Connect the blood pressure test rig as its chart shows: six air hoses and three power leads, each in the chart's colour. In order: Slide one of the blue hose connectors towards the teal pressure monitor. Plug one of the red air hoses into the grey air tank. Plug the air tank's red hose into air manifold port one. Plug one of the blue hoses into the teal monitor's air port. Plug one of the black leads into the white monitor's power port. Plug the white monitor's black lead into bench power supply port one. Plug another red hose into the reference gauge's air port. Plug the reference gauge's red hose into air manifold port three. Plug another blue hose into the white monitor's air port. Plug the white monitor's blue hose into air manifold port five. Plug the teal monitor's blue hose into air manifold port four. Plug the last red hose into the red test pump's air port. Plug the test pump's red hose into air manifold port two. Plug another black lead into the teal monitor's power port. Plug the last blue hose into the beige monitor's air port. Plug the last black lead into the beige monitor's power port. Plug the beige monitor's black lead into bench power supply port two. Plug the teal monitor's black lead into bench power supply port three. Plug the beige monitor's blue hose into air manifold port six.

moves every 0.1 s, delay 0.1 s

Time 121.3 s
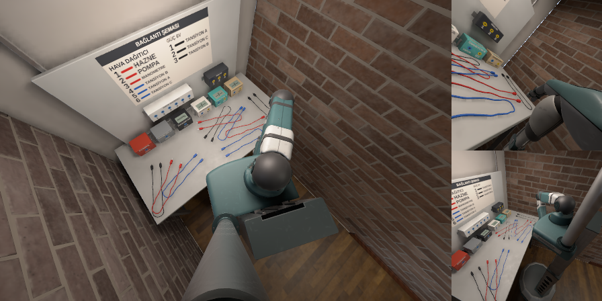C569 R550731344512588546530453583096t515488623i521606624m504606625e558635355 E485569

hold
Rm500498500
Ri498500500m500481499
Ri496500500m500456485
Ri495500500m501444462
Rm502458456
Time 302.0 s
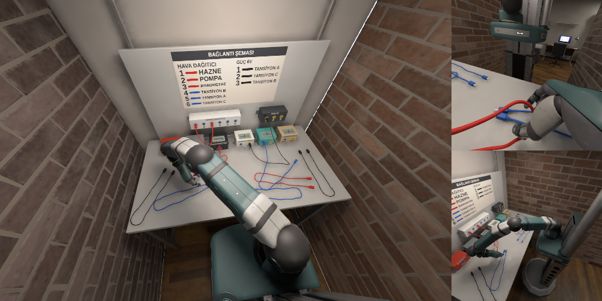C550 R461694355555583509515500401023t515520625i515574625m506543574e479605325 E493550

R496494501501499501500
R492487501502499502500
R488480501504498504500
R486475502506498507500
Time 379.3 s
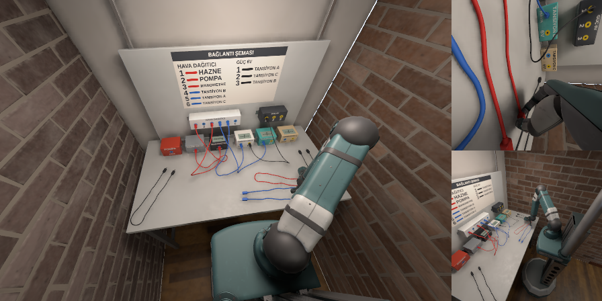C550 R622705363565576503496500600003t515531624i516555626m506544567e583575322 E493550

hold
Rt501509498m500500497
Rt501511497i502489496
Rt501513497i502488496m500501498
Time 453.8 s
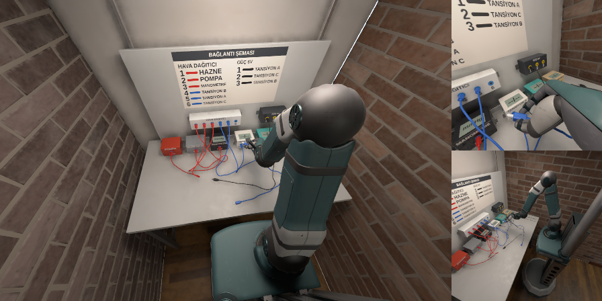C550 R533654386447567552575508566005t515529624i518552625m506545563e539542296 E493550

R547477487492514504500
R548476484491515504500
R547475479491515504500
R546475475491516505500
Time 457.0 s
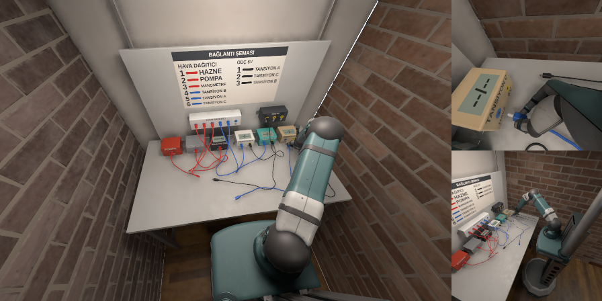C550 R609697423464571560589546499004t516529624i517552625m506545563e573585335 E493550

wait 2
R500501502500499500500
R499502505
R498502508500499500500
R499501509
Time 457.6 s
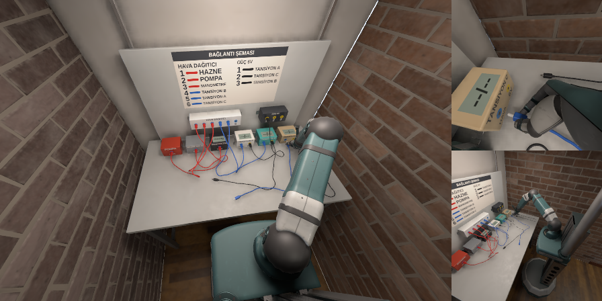C550 R608698424463571560589546500004t516529624i517552625m506545563e573586336 E493550

R499501508500499500500
R499500508
R499500506
R499499504
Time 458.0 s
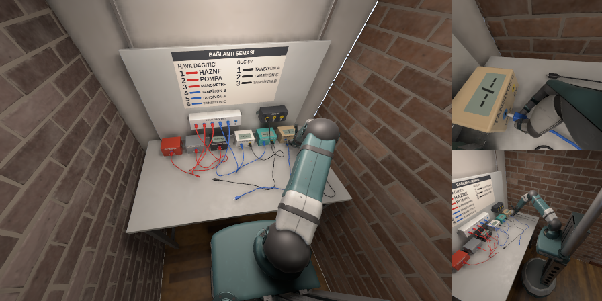C550 R608698428463571560589546501004t516529624i517552625m506545563e573588337 E493550

R500500502499499500500
R500501502498498500500
R501499504496497500500
R501497504495497500500
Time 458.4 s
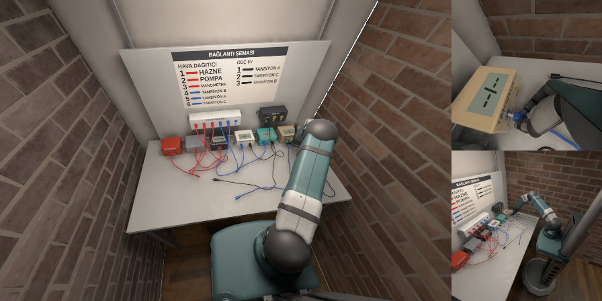C550 R608699429462572557589546502004t516529624i517552625m506545563e573590337 E493550

R500496505496497500500
R499497505497498500500
R499498505
hold
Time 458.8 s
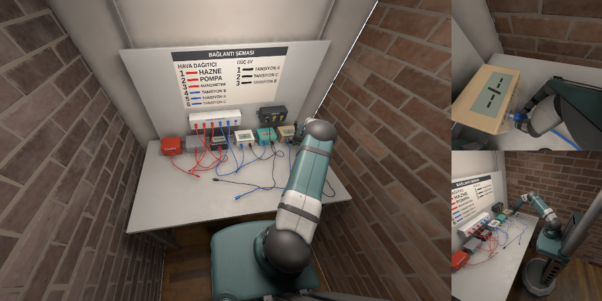C550 R608697430459575552589546502004t515529624i517552625m506545563e573591338 E493550

hold
hold
R497499504500500501500t504530488i506470482
R496499506499501501500t505537483i508464476
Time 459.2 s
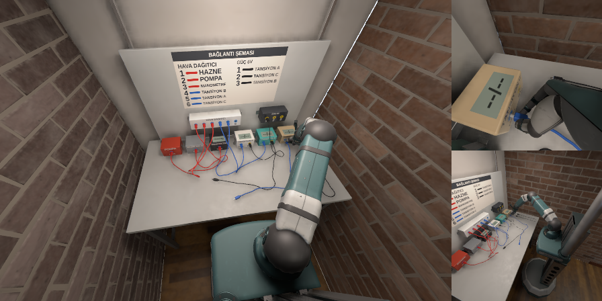C550 R608697431459575552588547502004t515529624i517552625m506545563e573591338 E493550

R496499507t505537482i509463475
R495498509500500501500t505539482i509461475
R494498510
R494499510
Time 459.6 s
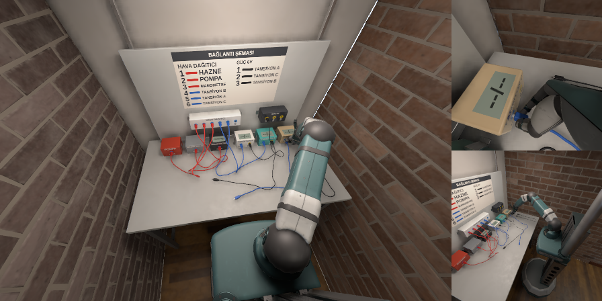C550 R607697432458575551588548501002t512532623i516554626m506545563e572592339 E493550

R496499508t509533484i510457471
R495499508
R495501507t510532485i510456473
R496500505
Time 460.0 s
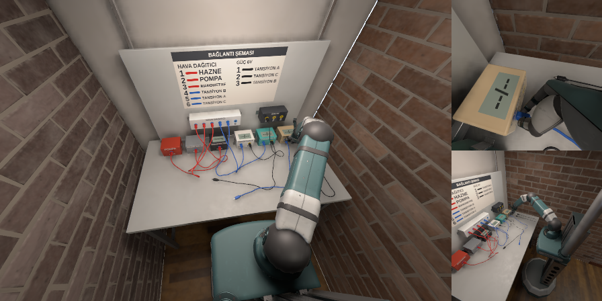C550 R606697433458575551587548501001t512534623i516556626m506545563e572593339 E493550

R499501503
R502502500i511455470
R502502498
R502502497500500499500
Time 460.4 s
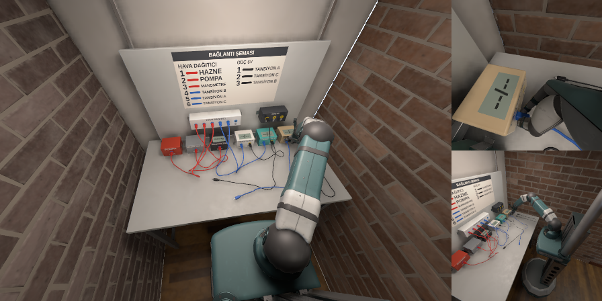C550 R608697433458575551588548501002t513533624i516554626m506545563e573592339 E493550

Rt509535483i510459473
R501501498500500500500
hold
Ri510459473
Rt506528489i507467482
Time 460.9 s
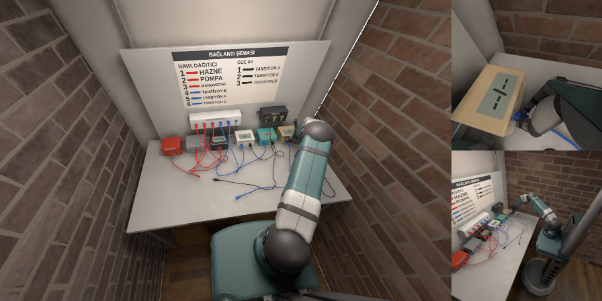C550 R608697432459575551588547501003t514531624i516553626m506545563e573592338 E493550

Rt502510498i502488496
Rt500499500i500501500
R500500498t500498500i499504500
Rt500497499i499506499
Rt501486499i499521498m500500502
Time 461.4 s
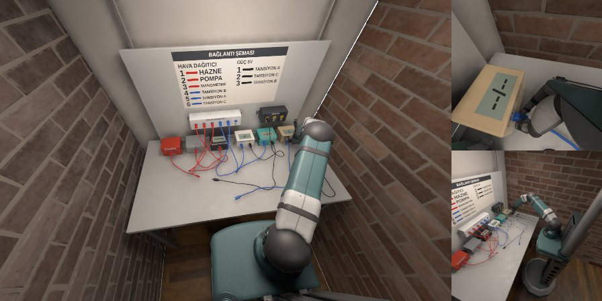C550 R608697432459575551588548501007t514528624i516555626m506545563e573592338 E493550

R501500500t501472499i499532499m500499507
Rt501480500i499526500m500499505
Rt501493500i500513500m500500506
Rm500500505
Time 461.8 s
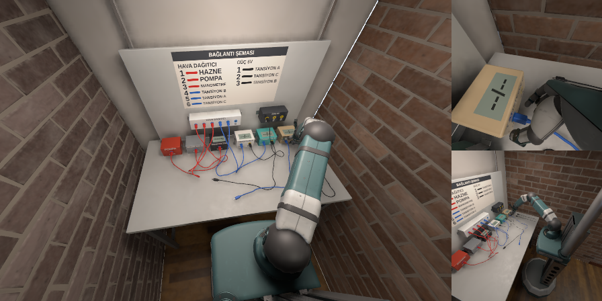C550 R608697432459575551588548501044t515505624i515584625m506544569e573592338 E493550

Rm500500505
hold
R500499499
R504493493500501500500
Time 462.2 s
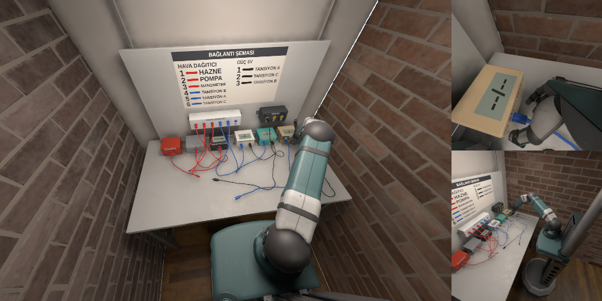C550 R608697432459575551588548501041t516509624i515585625m506544574e573592338 E493550

R508484486500502500500
R512473479501502499500
R515466474502501497500
R518460471503500495500
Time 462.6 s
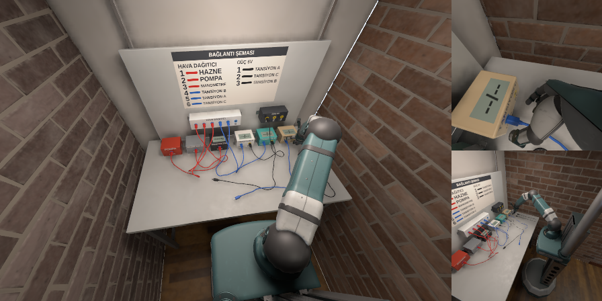C550 R612689425461575553589546499041t516509624i515585625m506544574e574581332 E493550

R519458470504499493500
R520461468506497490500
R522467464507496486500
R525484460508495483500
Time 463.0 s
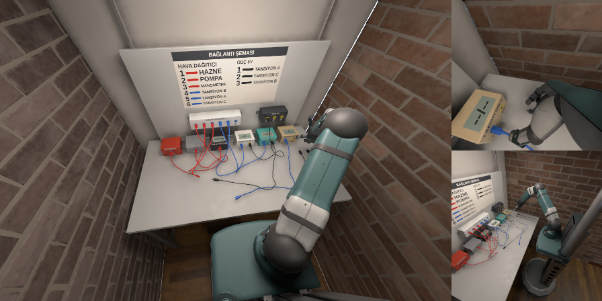C550 R621672412469575558594534505041t516509624i515585625m506544574e573565319 E493550

R525504459507495480500
R521526467506495481500
R515541478504496485500
R508547490502497490500
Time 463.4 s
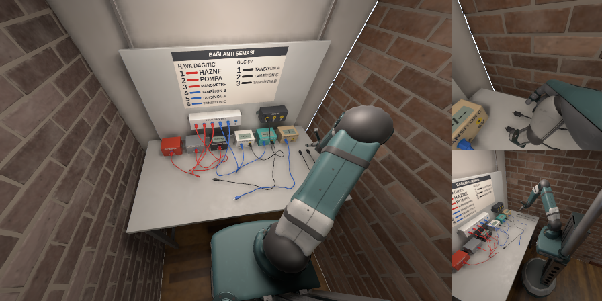C550 R631676397485576564599507515041t516509624i515585625m506544574e579567317 E493550

R503543499501498495500
R500532502501499498500
R499520503
R500510501
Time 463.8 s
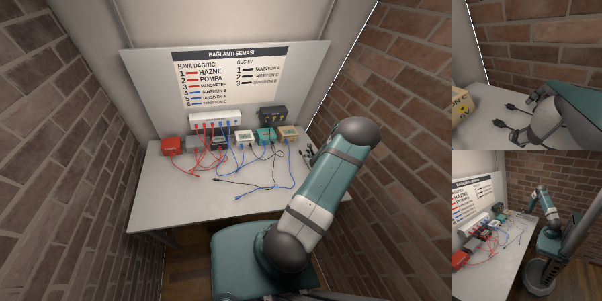C550 R632692396489576565598500518041t516509624i515585625m506544574e584577323 E493550

hold
R500500500
hold
hold
hold
